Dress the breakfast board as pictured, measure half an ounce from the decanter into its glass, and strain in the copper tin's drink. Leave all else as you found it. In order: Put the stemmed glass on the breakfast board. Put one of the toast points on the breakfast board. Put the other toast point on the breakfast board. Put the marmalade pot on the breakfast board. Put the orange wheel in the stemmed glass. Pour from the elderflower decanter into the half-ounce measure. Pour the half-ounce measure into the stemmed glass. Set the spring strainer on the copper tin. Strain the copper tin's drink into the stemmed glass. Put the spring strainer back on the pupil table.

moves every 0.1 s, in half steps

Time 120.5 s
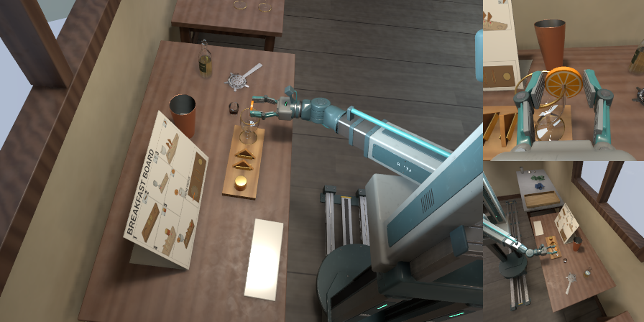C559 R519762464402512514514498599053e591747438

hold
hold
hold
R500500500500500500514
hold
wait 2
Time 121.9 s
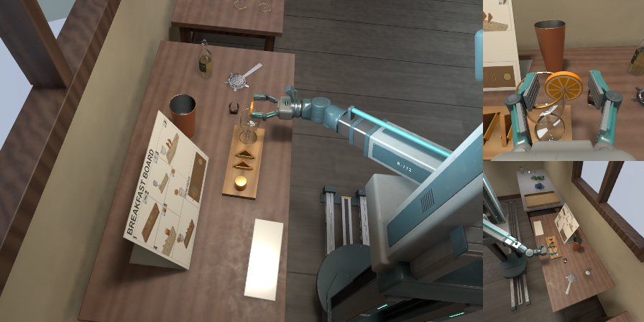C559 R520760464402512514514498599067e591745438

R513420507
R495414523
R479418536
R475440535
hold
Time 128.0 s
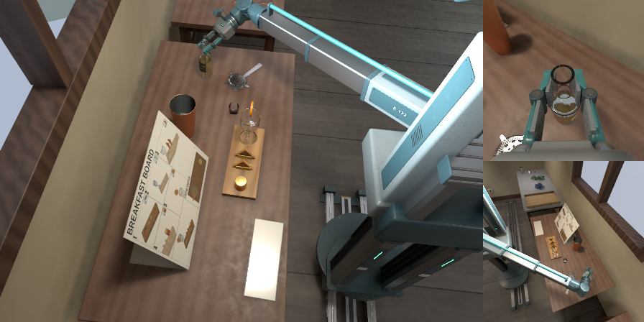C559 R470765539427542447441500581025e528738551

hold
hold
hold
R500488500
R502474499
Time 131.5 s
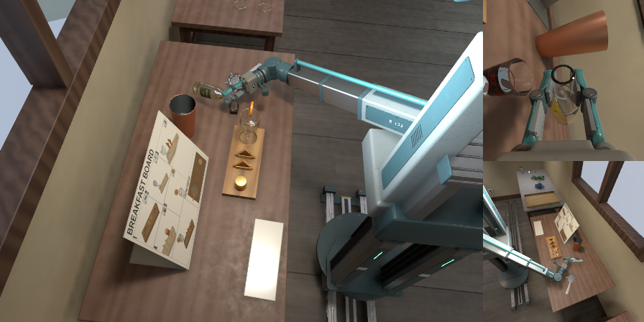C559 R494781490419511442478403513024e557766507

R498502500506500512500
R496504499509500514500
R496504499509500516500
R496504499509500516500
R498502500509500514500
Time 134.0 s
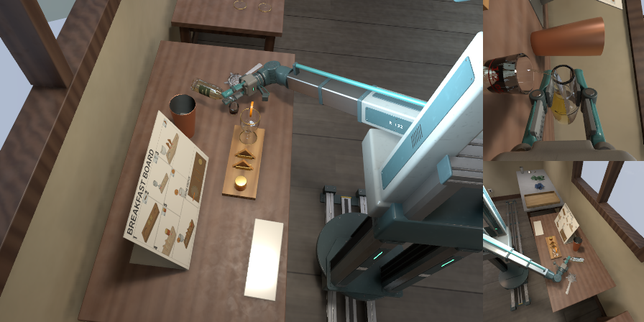C559 R494782490418504442493400504024e557770506

hold
hold
hold
hold
hold
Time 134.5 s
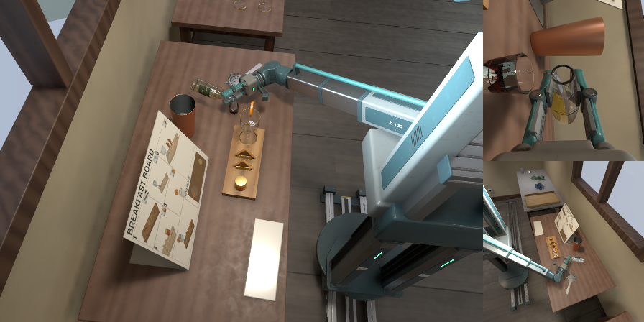C559 R494781490418504442493400504024e557770506

hold
hold
R500498500501500504500
hold
hold
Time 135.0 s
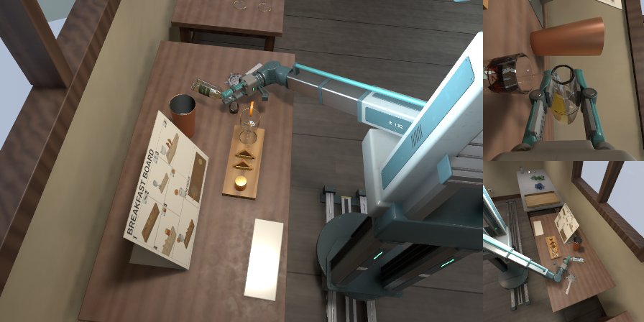C559 R494781490418503442493400504024e557771506

hold
hold
hold
hold
hold
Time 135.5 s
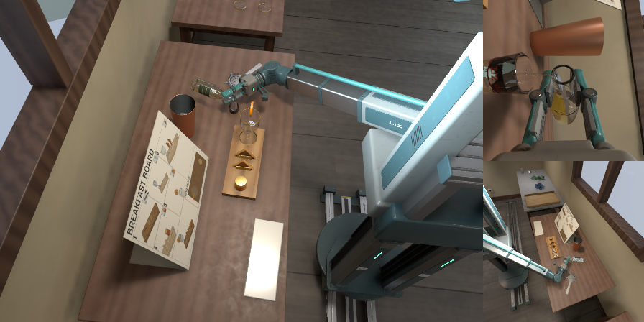C559 R494781490418503442494400504024e557771506

hold
hold
hold
hold
hold
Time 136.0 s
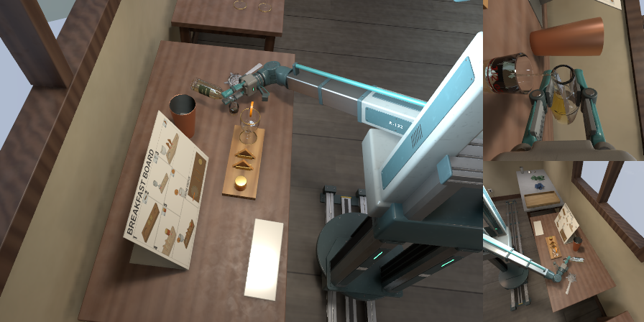C559 R494781490418503442494400504024e557771506

hold
hold
R502498500500500500500
R500500500497500493500
R500502500493500486500
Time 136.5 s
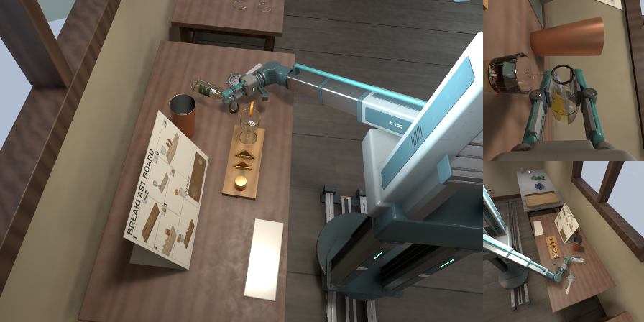C559 R494781490418503442493400504024e557770506

R500500500490500483500
R500496500490500483500
hold
hold
hold
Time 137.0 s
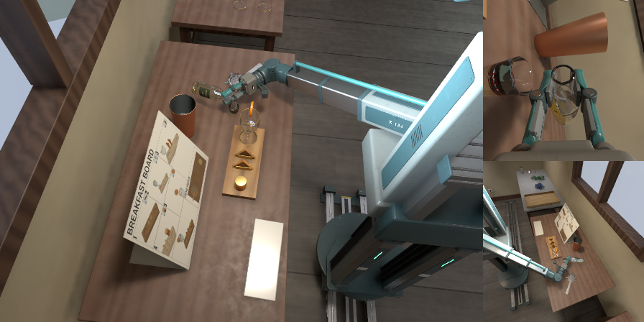C559 R494781490419508442482402510024e556768507

R500498500500500500500
hold
hold
hold
hold
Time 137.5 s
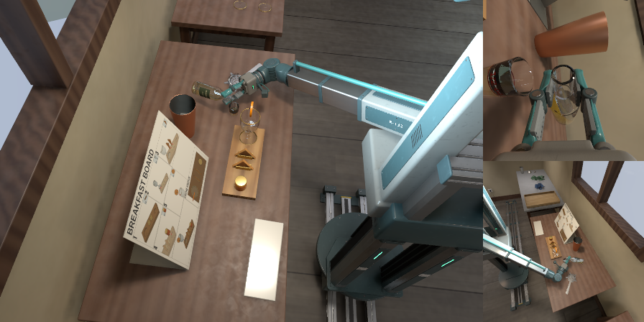C559 R494781490419509442482402511024e556768507

hold
hold
hold
hold
hold
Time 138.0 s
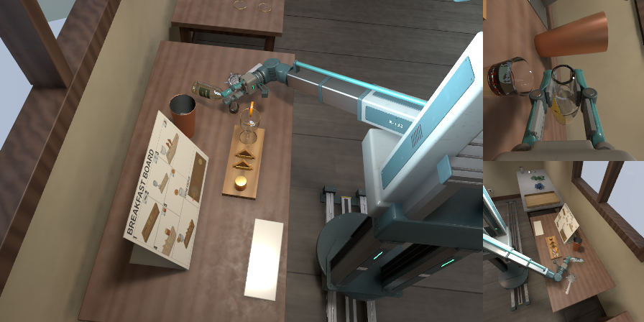C559 R494781490419509442482402511024e556768507

hold
hold
hold
R500498500503500505500
R500500500
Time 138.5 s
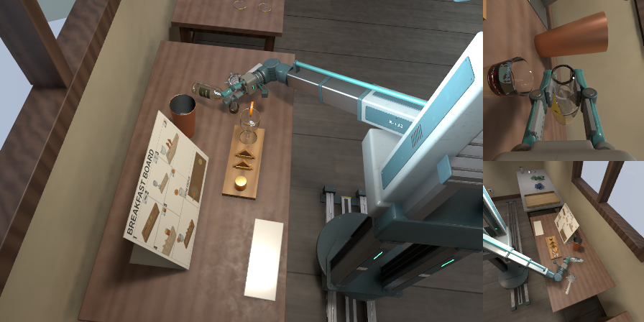C559 R494781490419509442482402511024e556768507

R500500500506500510500
R500502500507500512500
R500500500507500514500
R500500500507500514500
R502498500507500512500
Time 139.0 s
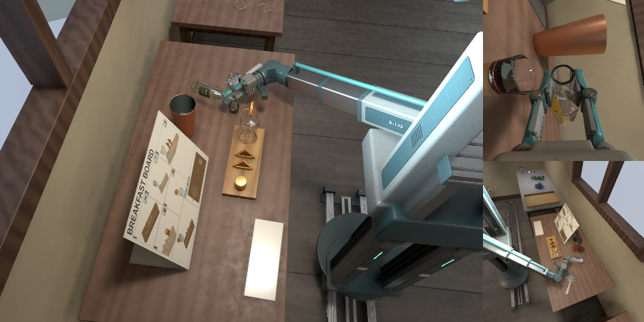C559 R494782490419506442487401507024e556770507

R502498500506500510500
R502496499504500509500
hold
R500498500503500505500
R500498500
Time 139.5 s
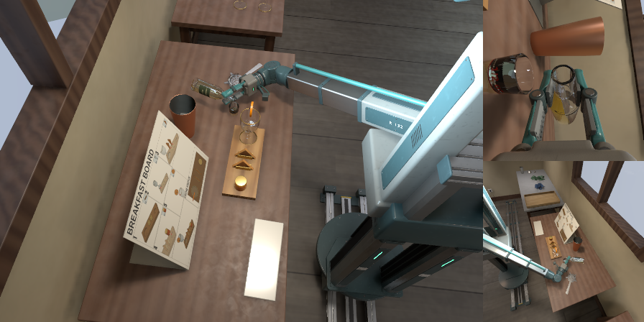C559 R494781490418503442493400505024e557770506

hold
hold
hold
hold
hold
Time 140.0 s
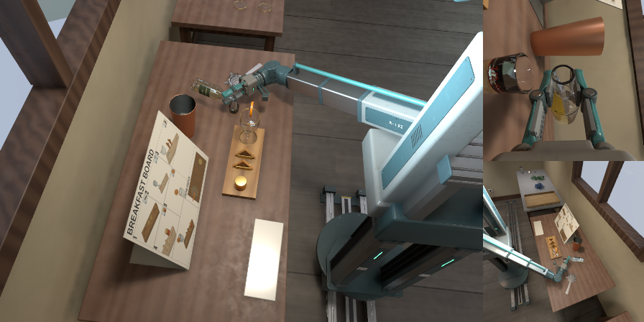C559 R494781490418504442493400504024e557770506

hold
hold
R500498500501500504500
hold
hold
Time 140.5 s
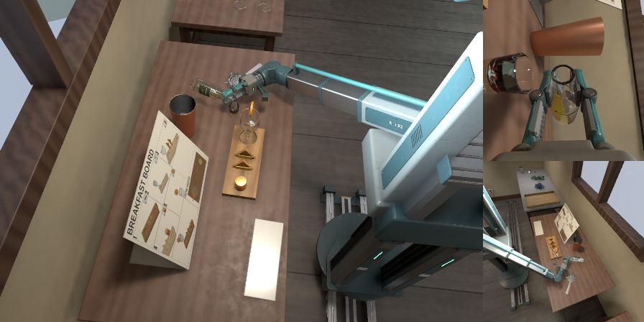C559 R494781490418503442493400504024e557771507

hold
hold
hold
hold
hold
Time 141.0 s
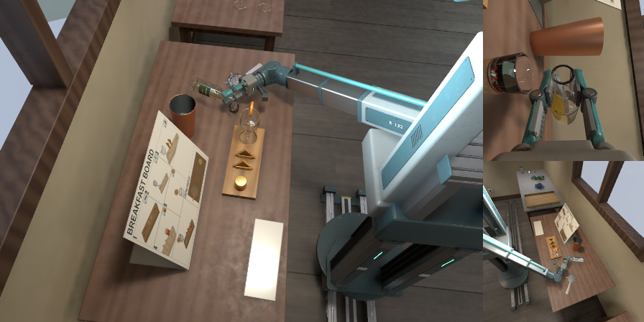C559 R494781490418503442494400504024e557771507

hold
hold
hold
hold
hold
